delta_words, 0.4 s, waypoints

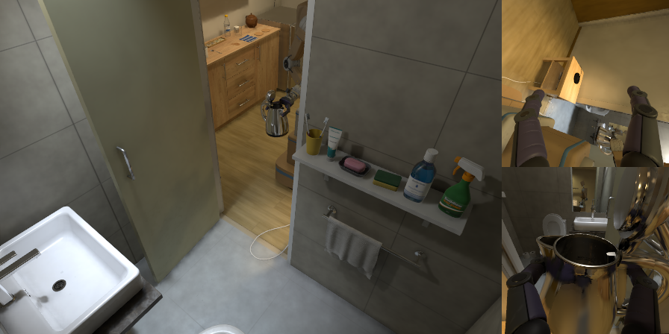R 117 1032 1679, -65 14 -74, -75 0 66, 103, tips 0 -61 146, 0 59 147. L 783 1085 2255, 14 37 -92, 6 -93 -37, 126, tips 0 75 146, 0 -74 147. Base. Camera 2063, -2 66 75, 100 3 0

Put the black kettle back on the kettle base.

R left 2 near 1 tipaway 0 close 14t500534500i500459500 L left 1 tipaway 0 B540500500
